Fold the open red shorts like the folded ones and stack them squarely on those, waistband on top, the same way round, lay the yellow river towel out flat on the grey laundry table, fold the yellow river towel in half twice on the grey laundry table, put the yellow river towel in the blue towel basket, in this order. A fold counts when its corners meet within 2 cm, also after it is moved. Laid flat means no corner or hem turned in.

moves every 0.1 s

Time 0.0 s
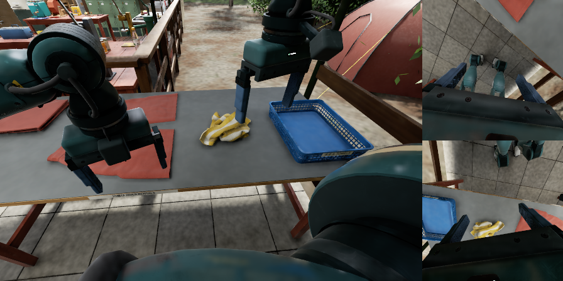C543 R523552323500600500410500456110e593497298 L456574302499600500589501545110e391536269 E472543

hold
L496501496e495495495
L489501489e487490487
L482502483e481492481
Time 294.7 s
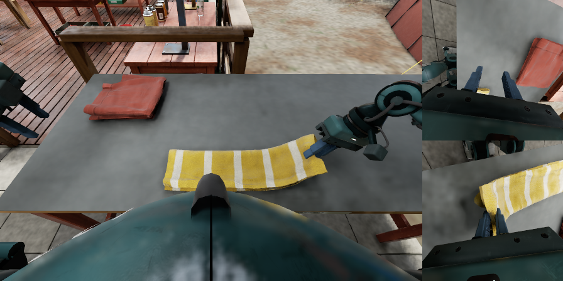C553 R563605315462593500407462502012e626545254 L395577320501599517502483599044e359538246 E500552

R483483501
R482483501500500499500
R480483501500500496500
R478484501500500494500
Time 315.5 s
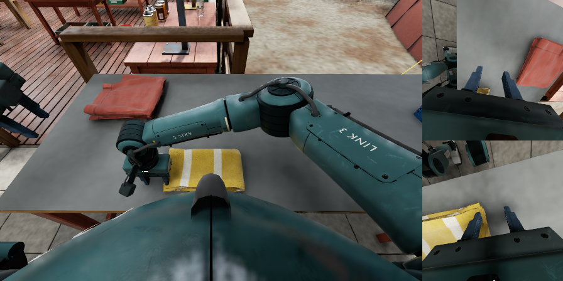C552 R453629308498600500400498502049e527554308 L395577320501599517502483599044e359538247 E500552

hold
hold
hold
hold
R500507500
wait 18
R500508500
hold
R500507500
hold
hold
hold
hold
hold
hold
R500499500500500501500
R500496500500500502500
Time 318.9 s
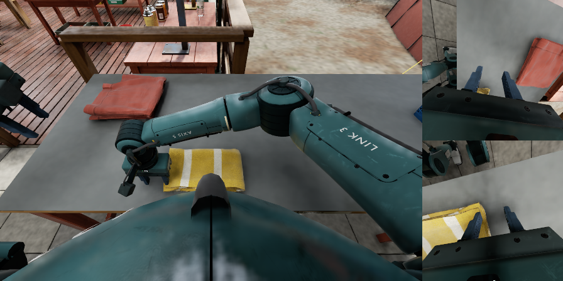C552 R453628308498600500400498502049e527553308 L395577320501599517502483599044e359538247 E500552

R500493500
R501487501499500503500
R501483501
R501481501500500501500
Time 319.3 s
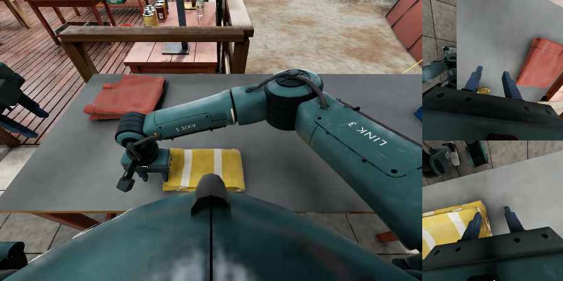C553 R454622308495600499400495502049e529551309 L395577320501599517502483599044e359538246 E500552

R502482502
R504482505
R506484506
R506485507
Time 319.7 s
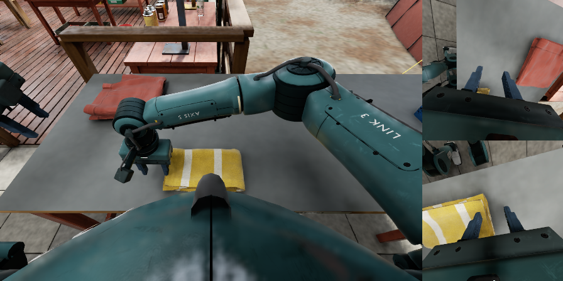C553 R456615310495600500400495502049e532546311 L395577320501599517502483599044e359538246 E500552

R506488506
R505491505
R503495503
hold
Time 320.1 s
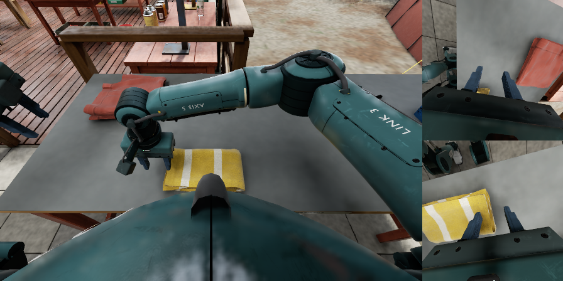C553 R458611312495600500400495502049e534544311 L395577320501599517502483599044e359538246 E500552

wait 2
R503497503500503500514
R505494507500506500500
R507492509500509500500
R508492509500510500500
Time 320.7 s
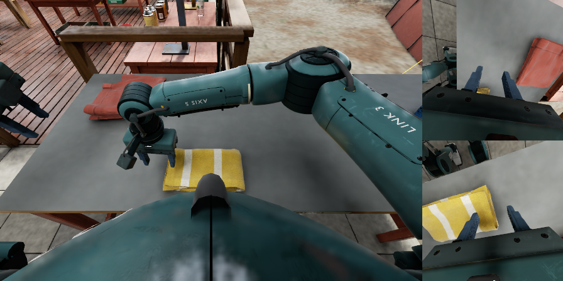C553 R459610313495600500400495508062e536543312 L395577320501599517502483599044e359538246 E500552

R509491511501510499500
R509490512501511499500
R510490513500512500500
R511489514500513500500
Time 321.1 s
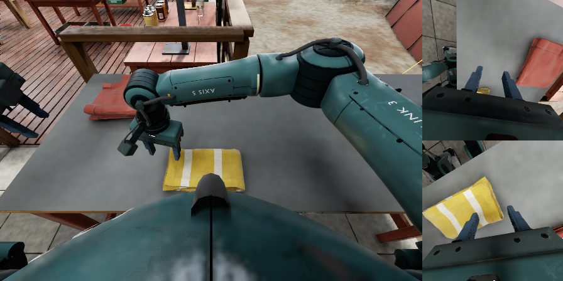C553 R463605319496600502403496526063e540540313 L395577320501599517502483599044e360538246 E500552

R512489515501514499500
R512489516501515499500
R514490517501515499500
R515489518500515499500
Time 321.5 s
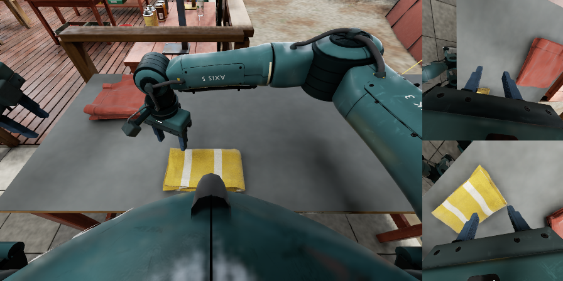C553 R469600325497600504411496546063e544537313 L395577320501599517502483599044e359538246 E500552

R515489519500516500500
R515490519501516500500
R516491520501517499500
R516491520501517499500
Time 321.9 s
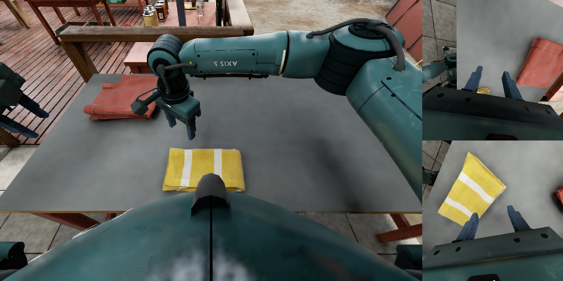C553 R475596333499600505425496565063e549535313 L395577320501599517502483599044e359538246 E500552

R517492521500517500500
R517493521500517500500
R517493521500517500500
R517493521500516501500
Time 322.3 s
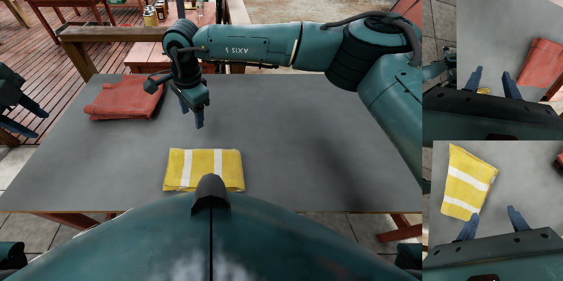C553 R483592342500600505443496582063e553533313 L395577320501599517502483599044e359538246 E500552

R517494522500516501500
R517495522500516501500
R516495521500515500500
R516495520501514500500
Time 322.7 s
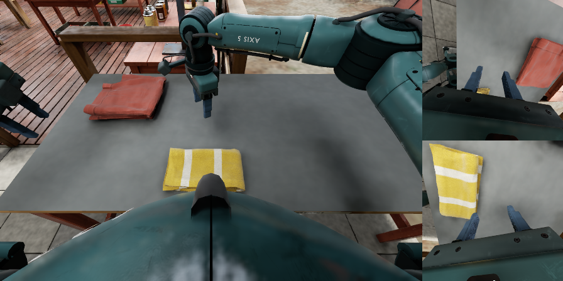C553 R490590351500600505464496593063e556533313 L395577320501599517502483599044e359538246 E500552

R516496519501514500500
R516496519500513501500
R514497518500512501500
R513498517500512500500
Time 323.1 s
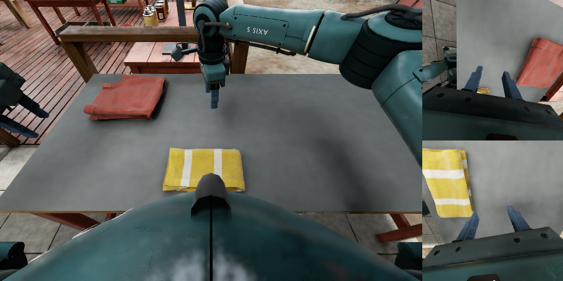C553 R496588358500600505481495598063e558532313 L395577320501599517502483599044e359538246 E500552

R512498516500511500500
R511498514500510500500
R510499513500509501500
R509499511500507500500
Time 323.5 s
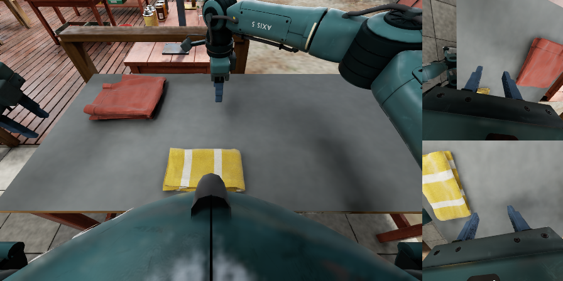C553 R501587365500600505498495600063e557532313 L395577320501599517502483599044e359538246 E500552

R506500507500504500500
hold
R500500500
hold
B499500500
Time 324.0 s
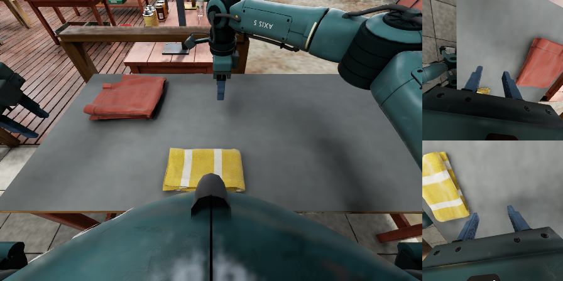C553 R503587367500600505502495600063e557532313 L395577320501599517502483599044e359538246 E500552

B493501500
B482504500
R500499499501500500500 B469507500
L499499498501500500500 B457509500
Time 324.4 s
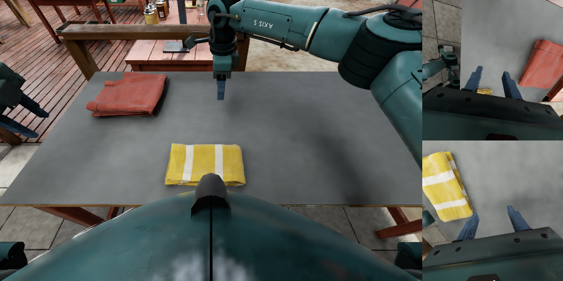C553 R503587367500600505502495600063e557532312 L395577320501599517502483599044e359538246 E500552

B447511499
R500499499 B440512499
L500500499 B437513499
L500500499 B437513500
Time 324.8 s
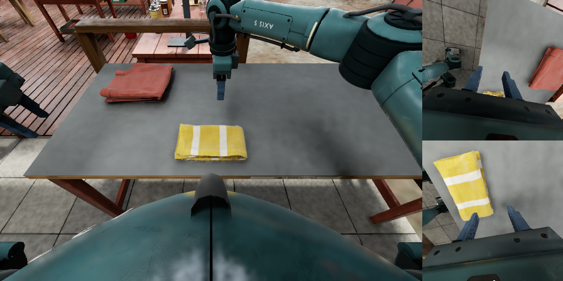C553 R503587367500600505502495600063e558532313 L395577320501598518502482598044e359538246 E500552

B440513500
B446511500
B454509500
B465507500
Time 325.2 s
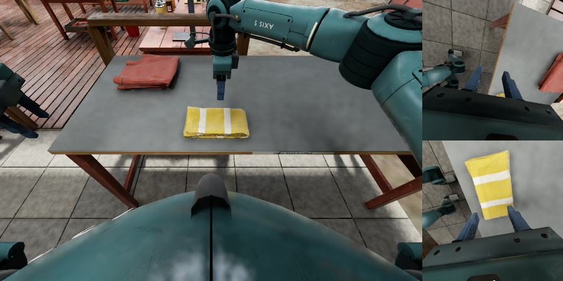C552 R503587367500600506502494600063e557532311 L395577320501598518502482598044e359538244 E500552

B477505499
B490502499
hold
hold
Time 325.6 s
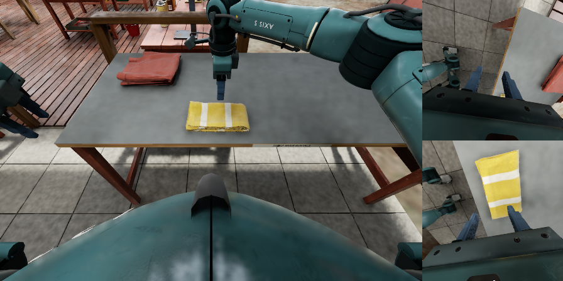C552 R503587367500600506502494600063e558532313 L395577320501598518502482598044e360538247 E500552

hold
hold
hold
hold
hold
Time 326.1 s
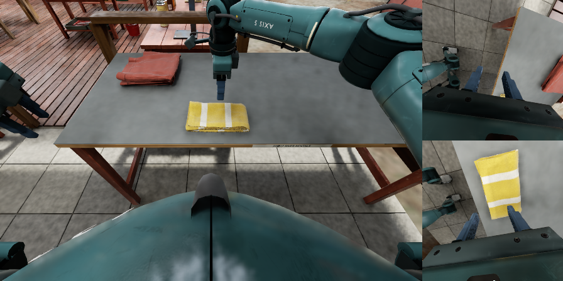C553 R503587367500600505502495600063e558532313 L395577320501598517502482598044e359538246 E500552

R500503500e500503500 L500503500e500503500
R500510500e500510500 L500510500e500510500
R500518500e500518500 L500518500e500518500
R500523500e500522500 L500523500e500522500
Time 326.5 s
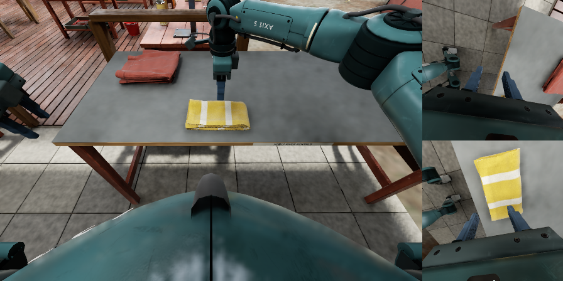C553 R503587367500600505502495600063e558532313 L395577320501598518502482598044e359538246 E500552

R500527500e500525500 L500527500e500523499
R500527500e500524500 L500527500e500522499
R500523500e500522500 L500523500e500521499
R500519500e500520500 L500520500e500521500
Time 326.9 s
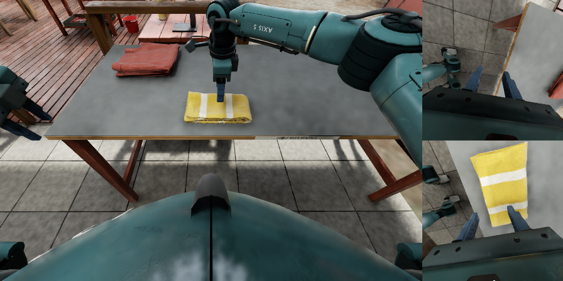C553 R503589367500600505502495600063e558533313 L395579320501598517502483598044e359538246 E500552

R500520500e500521500 L500520500e500522500
R500522500e500522500 L500521500e500522500
R500522500e500522500 L500522500e500521500
R500520500e500520500 L500520500e500521500
